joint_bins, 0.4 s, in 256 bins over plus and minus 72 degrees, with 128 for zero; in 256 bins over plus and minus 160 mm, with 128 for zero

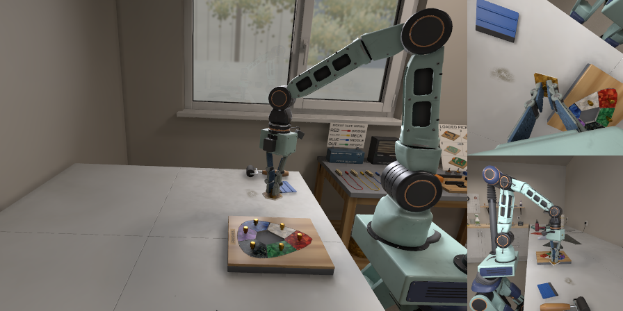R joints 5 2 -21 123 1 55 -72, 350 -156 79, 1 0 -100, -70 71 -1, 10. Torso joints 295. Base. Camera 502 670 450, -3 -95 -31, -100 1 4

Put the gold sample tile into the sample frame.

115 123 141 130 126 131 221 0 128 128 128 128
